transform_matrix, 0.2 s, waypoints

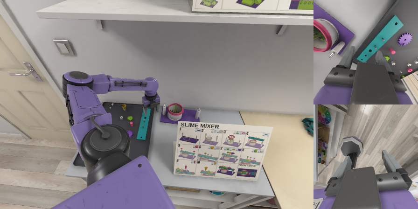R 348 -376 364, 0 0 -100, 0 -100 0, 94. L 363 564 121, 0 0 -100, -98 19 0, 66. Base. Head 58 46. Camera 93 68 773, 37 59 -72, 85 -53 0
right matrix: 1.000 0.000 0.000 0.348 0.000 -1.000 0.000 -0.376 0.000 0.000 -1.000 0.364; gripper: 0.094
left matrix: -0.189 -0.982 -0.002 0.363 -0.982 0.189 -0.002 0.564 0.002 0.002 -1.000 0.121; gripper: 0.066
base: 0.000 0.000 0.000
head: 1.013 0.808

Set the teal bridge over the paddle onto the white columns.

left matrix: -0.553 -0.833 -0.002 0.323 -0.833 0.553 0.000 0.584 0.001 0.001 -1.000 0.082
head: 1.011 0.808
